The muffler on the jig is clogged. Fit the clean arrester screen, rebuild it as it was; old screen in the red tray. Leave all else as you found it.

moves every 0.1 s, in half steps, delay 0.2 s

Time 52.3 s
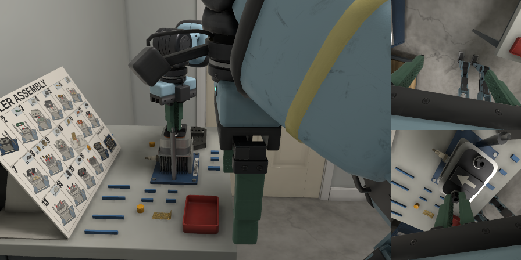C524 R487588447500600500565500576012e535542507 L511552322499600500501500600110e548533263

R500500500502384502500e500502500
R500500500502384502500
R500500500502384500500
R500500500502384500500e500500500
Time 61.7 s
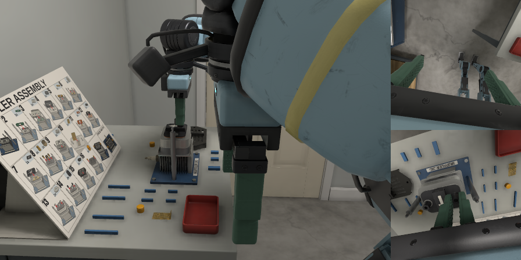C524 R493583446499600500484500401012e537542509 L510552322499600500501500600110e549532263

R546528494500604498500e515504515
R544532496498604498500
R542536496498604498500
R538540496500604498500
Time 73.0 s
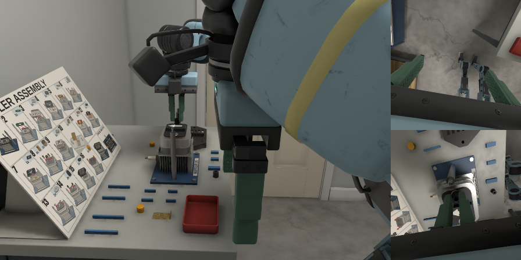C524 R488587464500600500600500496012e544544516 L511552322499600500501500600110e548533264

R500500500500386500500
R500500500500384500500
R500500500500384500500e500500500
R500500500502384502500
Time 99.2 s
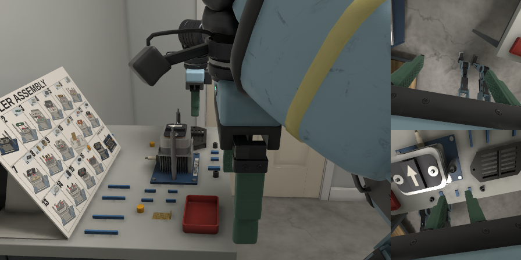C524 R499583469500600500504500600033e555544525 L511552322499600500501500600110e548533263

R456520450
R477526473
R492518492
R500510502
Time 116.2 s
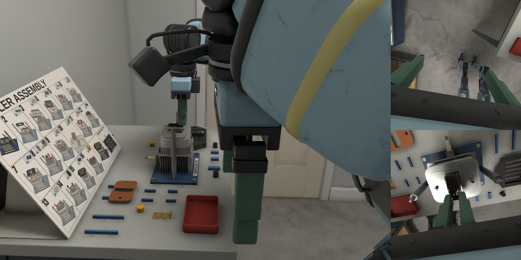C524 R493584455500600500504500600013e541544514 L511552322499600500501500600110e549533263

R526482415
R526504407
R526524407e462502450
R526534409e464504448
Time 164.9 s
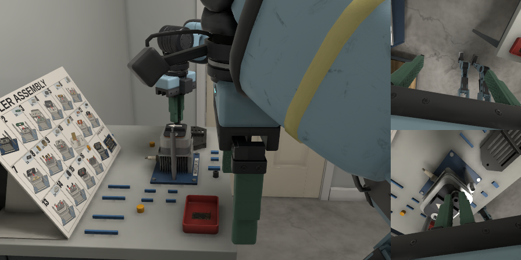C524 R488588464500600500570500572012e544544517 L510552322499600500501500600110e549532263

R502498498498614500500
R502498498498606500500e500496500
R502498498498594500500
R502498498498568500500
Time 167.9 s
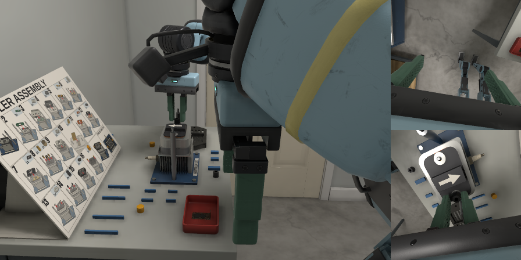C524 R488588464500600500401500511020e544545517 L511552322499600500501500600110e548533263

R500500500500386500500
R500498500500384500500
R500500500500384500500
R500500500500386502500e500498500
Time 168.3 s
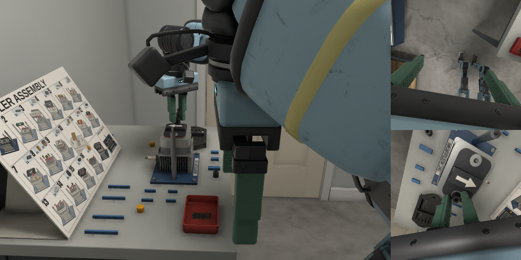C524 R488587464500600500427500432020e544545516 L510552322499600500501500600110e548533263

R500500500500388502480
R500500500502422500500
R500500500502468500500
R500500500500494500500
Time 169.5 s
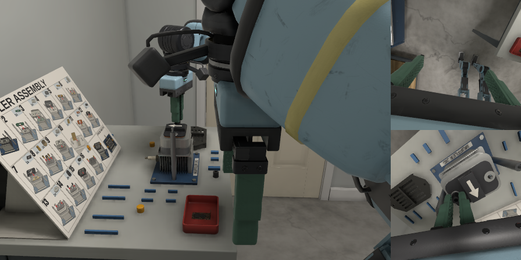C524 R488588464500600500453500412012e544545517 L510552322499600500501500600110e548533263

R500500502498616500500
R500500502500616500500e500494500
R500500502500616500500
R502500502498616500500
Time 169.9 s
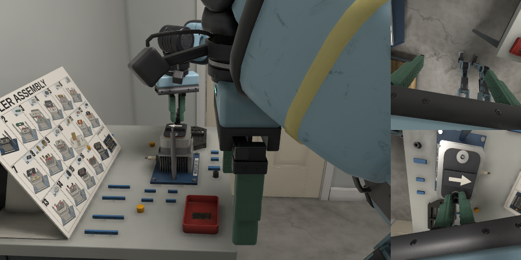C524 R488588463500600500403500477012e544546516 L510552322499600500501500600110e548533263

R502500504498616498500e502498502
R502500502498616498500
R502500502500616498500
R504500502500614498500e500498500
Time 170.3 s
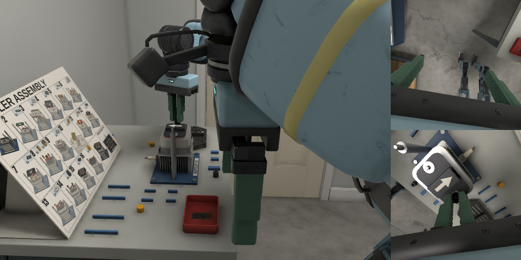C524 R488588464500600500419500559012e544545517 L510552322499600500501500600110e548533263

R504500502500614498500
R504500502498616498500e502496502
R504500502498616498500
R504500500498616498500
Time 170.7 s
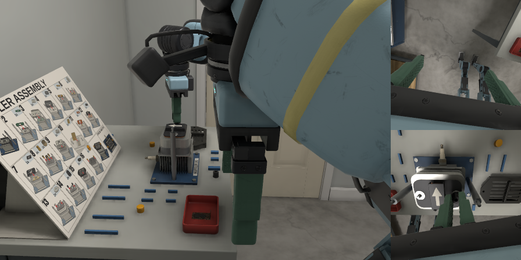C524 R488588464500600500492500600012e544545516 L510552322499600500501500600110e548533264

R504500500498614498500e502492500
R504500500498614500500
R504500500498616500500
R504500498498616498500
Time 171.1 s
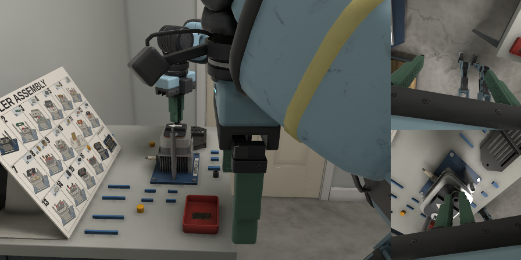C524 R488588464500600500570500572012e544544517 L510552322499600500501500600110e548533263

R502500498498614498500e500494500
R502500498498606500500
R502498498498594500500
R502498498498568500500
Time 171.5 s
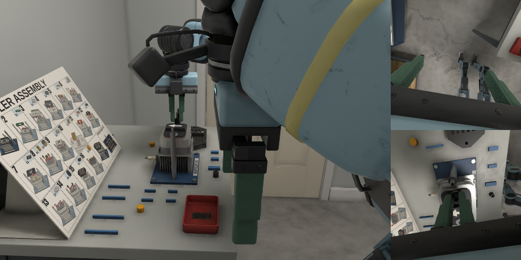C524 R488588464500600500600500505012e544543517 L510552322499600500501500600110e549532263

R502498498498542500514
R500498498500520500508
hold
hold
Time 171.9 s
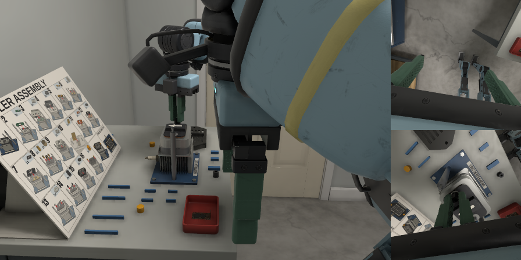C524 R488588464500600500588500453012e544543517 L510552322499600500501500600110e549532263

R500498498498500500500
hold
hold
hold
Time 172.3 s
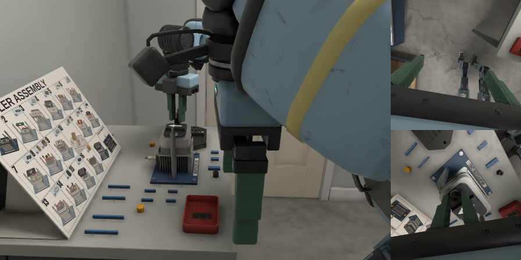C524 R488587464500600500587500452020e544543517 L511552322499600500501500600110e549532263

R500502500502452500500
R500500500502404500500e500498500
R500500500500386500500
R500500500500386500500
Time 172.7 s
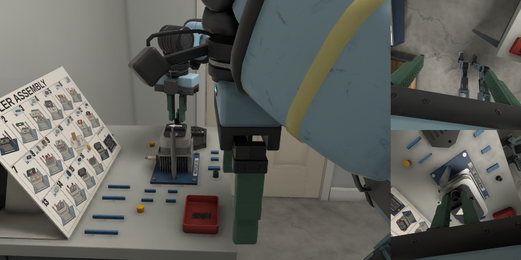C524 R488588464500600500596500474020e544543517 L511552322499600500501500600110e549532263

R500502500502386500500
R500500500502384500500e500498500
R500498500500384500500
R500498500500384500500
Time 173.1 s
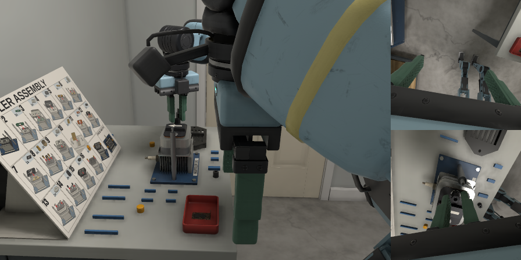C524 R488588464500600500584500555020e544544516 L511552322499600500501500600110e549532263

R502502502500386500500
R500500500502386500500e500498500
R500500500502386500500
R500500500500384500500
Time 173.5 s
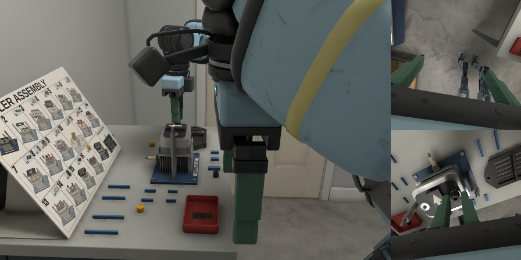C524 R488588464500600500514500599020e544545517 L510552322499600500501500600110e549533263

R500500500500384500500e500500500
R500500500500384502500
R500500500502384502500
R500500500502386500500
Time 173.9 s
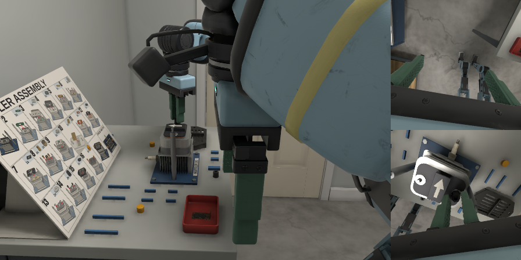C524 R488588464500600500434500575020e544545517 L510552322499600500501500600110e549533263

R500500500502386500500e498498498
R500500500500384500500
R500500500500384500500
R500502500502386500500e500500500
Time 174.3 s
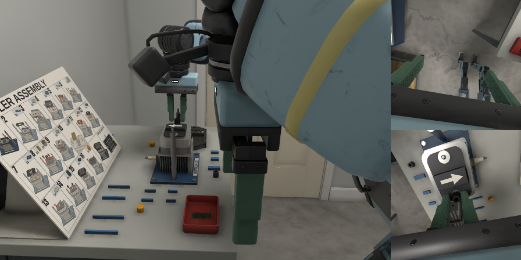C524 R488587464500600500400500500020e544545516 L510552322499600500501500600110e549533263

R498500500502384502500
R500498500500386500500
R500500500500386500500
R500500500500384500500e500498500
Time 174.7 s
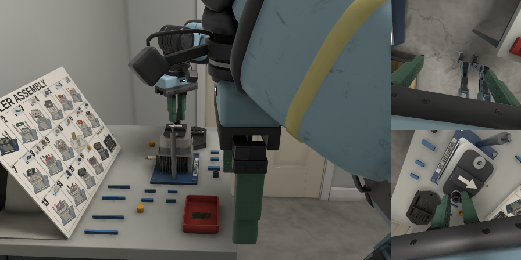C524 R488588464500600500435500424020e544545516 L511552322499600500501500600110e549533263

R500500500502386500480
R500500500500424500500
R500500500500468500500
hold
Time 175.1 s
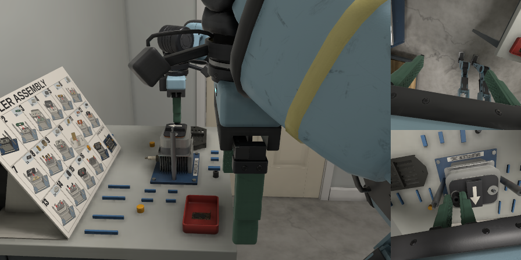C524 R488588464500600500510500401013e544546516 L511552322499600500501500600110e548533263

hold
hold
R500500500500548500500
R500500500500596500500e502494502
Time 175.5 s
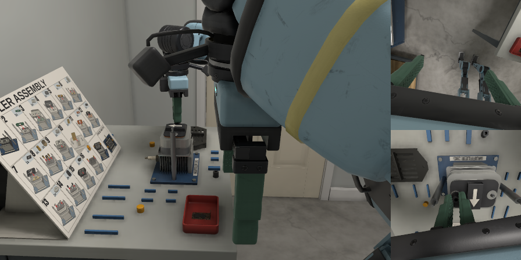C524 R488588464500600500517500401012e544546516 L511552322499600500501500600110e548533263

R500500500500614500500
R500500500498614500500
R500500502498616500500
R500500502500616500500e502498502
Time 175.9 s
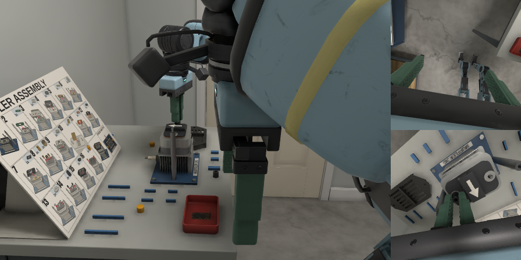C524 R488588464500600500453500412012e544545516 L510552322499600500501500600110e548533263

R500500502500616500500
R500500502500616500500e500496500
R502500502500616500500
R502500502498614500500e500496500
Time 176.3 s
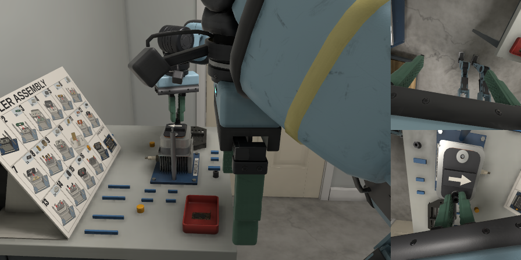C524 R488588464500600500402500478012e544546516 L510552322499600500501500600110e548533263

R502500502498614500500
R502500502498616498500
R502500502500618498500e502492500
R502500502500616498500
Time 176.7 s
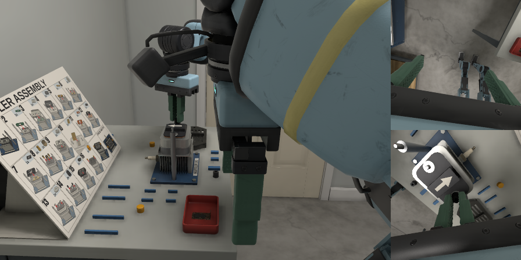C524 R488588464499600500419500559012e544545517 L510552322499600500501500600110e548533264

R502500502498614498500
R504500502498616498500
R504500500498616498500e502494502
R504500500498616498500
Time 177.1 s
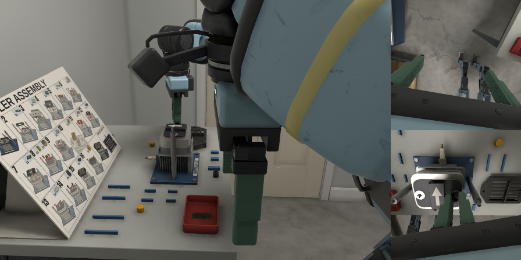C524 R488588464500600500481500598012e544544516 L510552322500600500501500600110e549532263

R504500500498616500500
R504498500498616500500
R502498500498616498500e500496500
R502498500498616498500
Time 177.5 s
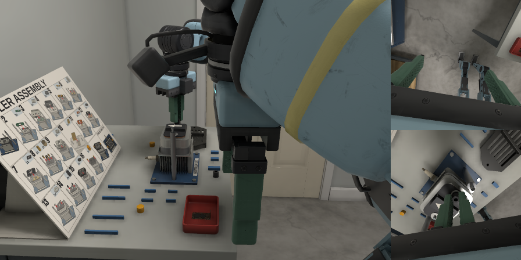C524 R488588464499600500570500572012e544544517 L510552322499600500501500600110e549532263

R502498500498614500500
R502498500500606500500e502496502
R502498500500596500500
R502498498500570500500
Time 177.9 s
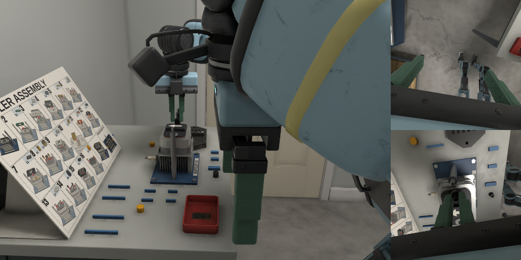C524 R488588464500600500600500496012e544544517 L510552322499600500501500600110e549532263

R502498500498544500514
R502498500498522500508
R500500500500508500500
hold
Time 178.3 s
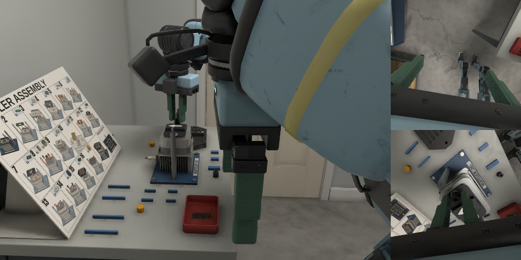C524 R488587464500600500588500453026e544543517 L510552322499600500501500600110e548533263

hold
hold
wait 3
R500500500500452500500
R500500500500404500500e500498500
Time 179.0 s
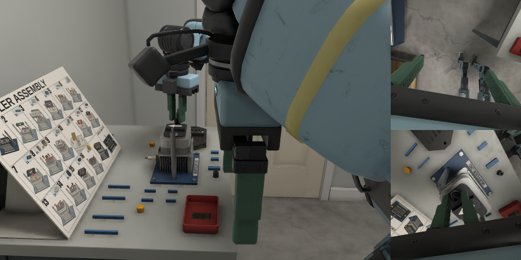C524 R488588464500600500587500451020e544543517 L511552322499600500501500600110e548533263

R500500500502386500500
R500498500502386500500
R500500498500386500500e500500500
R500502500500384500500
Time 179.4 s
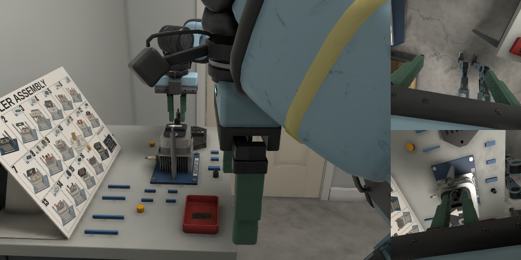C524 R488588464500600500600500505020e544543517 L511552322499600500501500600110e548533263

R500500500500384500500
R500500500500386500500
R500500500502386500500e500498500
R500500500502386502500
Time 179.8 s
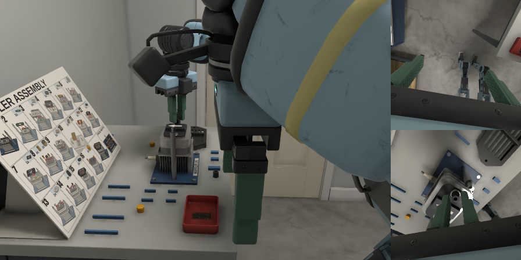C524 R488588464500600500562500579020e544544517 L511552322499600500501500600110e548533263

R500498500500410500480
R500500502500456500500
R500500500500488500500
hold
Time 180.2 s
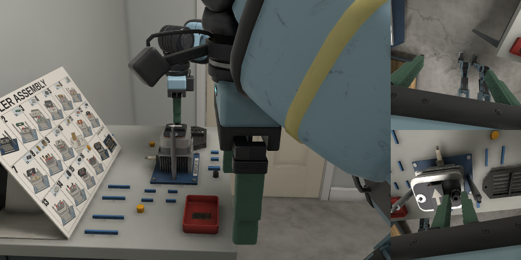C524 R488588464500600500489500599013e544545517 L511552322499600500501500600110e548533263

hold
hold
R500500500500540500500
R500500500500582500500e500496500
R500500500500600500500
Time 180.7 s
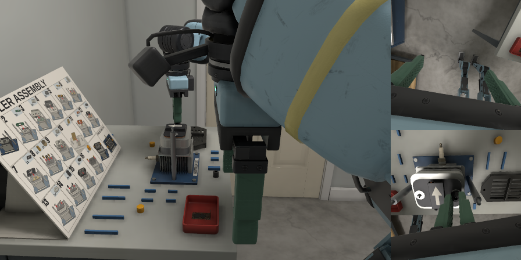C524 R488588464500600500484500599012e544545517 L511552322499600500501500600110e548533263

R500500500500602500500
R500500502500602500500e500496500
R500500502498602500500
R500500502498602500500
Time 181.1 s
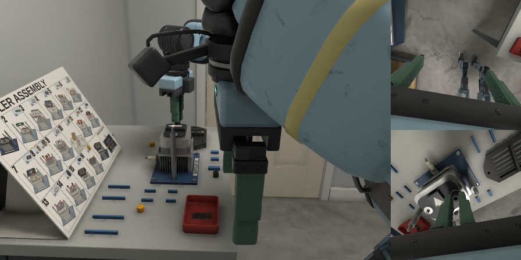C524 R488588464500600500547500588012e544544516 L511552322499600500501500600110e548533263

R500500502500602500500e502494500
R500500502500602500500
R500500502500596500500
R502498502500562500500
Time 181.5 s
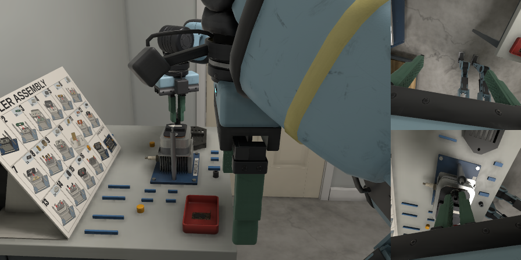C524 R488588464500600500594500533012e544544517 L510552322499600500501500600110e548533263

R502496500500526500500
hold
hold
R502498500
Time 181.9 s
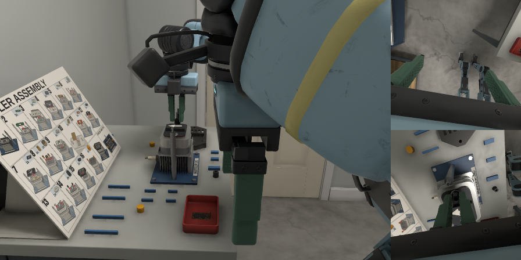C524 R488588464500600500599500488014e544544517 L510552322500600500501500600110e549532263

R502500500500500500514
R502500500500500500506
hold
hold
hold
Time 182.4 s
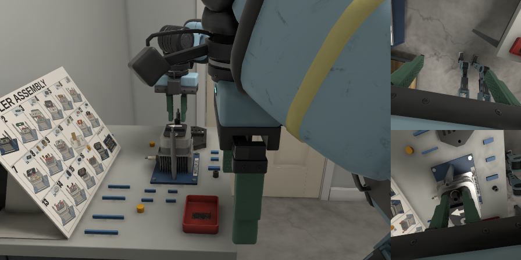C524 R488588464500600500599500488027e544544517 L510552322499600500501500600110e549532263

hold
R500490500
R504480498500494500500
R519476483500472500500
R541480466500446500504e504490504
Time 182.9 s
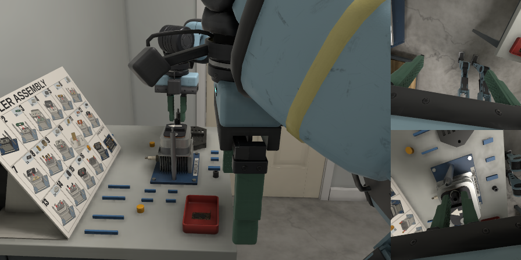C524 R488587464500600500599500488020e544543517 L510552322499600500501500600110e549532263

R562498451500422500500e504496504
R576522445500406500500e504508504
R574546445500400500500e500518500
R568564449502400500500e496526498
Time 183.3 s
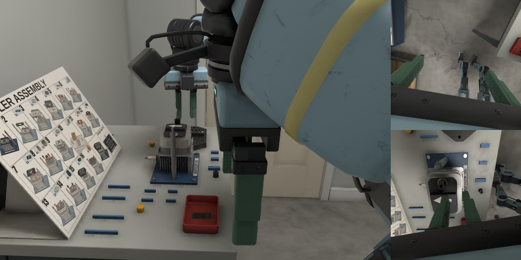C524 R497584458500600500597500524024e545542517 L510552322500600500501500600110e548533263

R554580458502398498500e492536494
R541590468500400498500e494540494
R525588481500414498500
R514574491500432500500
